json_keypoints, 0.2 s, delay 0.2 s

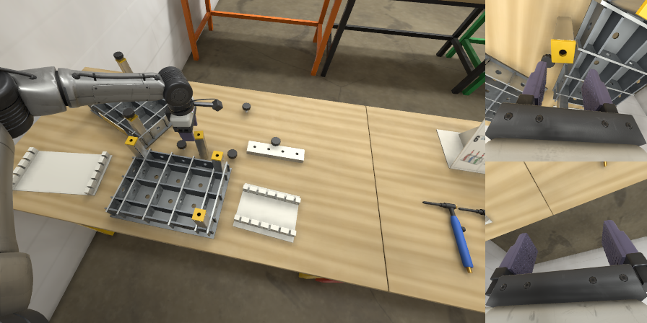R 481 -450 310, 0 0 -100, 0 -100 0, 94. L 546 349 171, 0 0 -100, -93 -37 0, 52. Base. Head 23 60. Camera 221 26 709, 46 19 -87, 39 -92 0
{"right": {"points": [480.6, -449.6, 429.7, 480.5, -392.9, 309.6, 480.6, -506.9, 309.8]}, "left": {"points": [545.9, 348.8, 290.8, 512.4, 335.5, 170.8, 579.0, 362.2, 170.8]}, "base": [0.0, 0.0, 0.000], "head": [0.401, 1.051]}

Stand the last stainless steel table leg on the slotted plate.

{"right": {"points": [480.2, -449.7, 430.2, 480.1, -392.8, 310.1, 480.3, -506.8, 310.2]}, "left": {"points": [556.9, 328.1, 289.6, 523.8, 314.2, 169.6, 589.9, 342.1, 169.6]}, "base": [0.0, -0.2, 0.000]}
